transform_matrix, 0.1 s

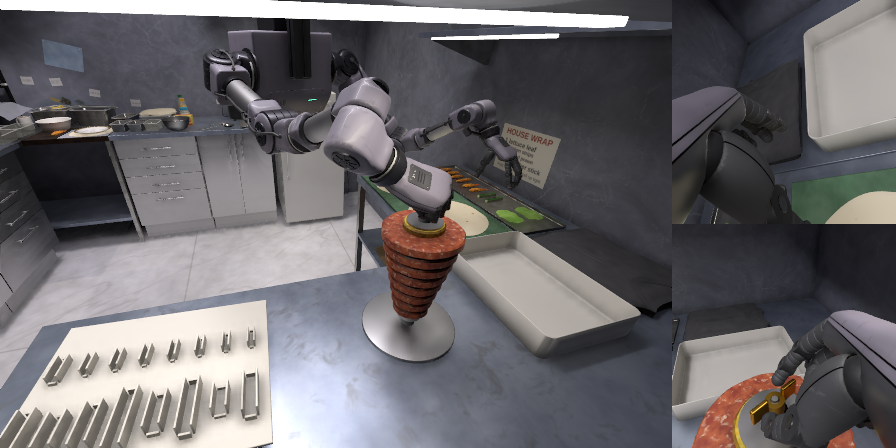R 715 -121 326, -25 52 -82, 84 53 7, 13, tips 15 27 124, 22 67 125, 5 44 75, -11 40 66, -27 38 60. L 593 424 207, 0 0 -100, -100 0 0, 96, tips 15 12 123, 26 -105 124, 5 -106 125, -16 -106 122, -40 -102 103. Base. Camera 1020 -592 590, -67 55 -50, 63 78 1
right matrix: -0.471 0.845 -0.255 0.715 0.670 0.530 0.519 -0.121 0.573 0.074 -0.816 0.326; gripper: 0.013; thumb: 0.015 0.027 0.124; index: 0.022 0.067 0.125; middle: 0.005 0.044 0.075; ring: -0.011 0.040 0.066; little: -0.027 0.038 0.060
left matrix: 0.000 -1.000 0.001 0.593 -1.000 0.000 -0.001 0.424 0.001 -0.001 -1.000 0.207; gripper: 0.096; thumb: 0.015 0.012 0.123; index: 0.026 -0.105 0.124; middle: 0.005 -0.106 0.125; ring: -0.016 -0.106 0.122; little: -0.040 -0.102 0.103
base: 0.000 0.000 0.000

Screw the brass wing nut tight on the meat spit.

right matrix: -0.353 0.907 -0.231 0.714 0.671 0.417 0.613 -0.122 0.652 0.062 -0.756 0.324; gripper: 0.015; thumb: 0.015 0.025 0.125; index: 0.022 0.068 0.125; ring: -0.011 0.040 0.067
left matrix: 0.000 -1.000 0.001 0.592 -1.000 0.000 -0.001 0.424 0.001 -0.001 -1.000 0.207
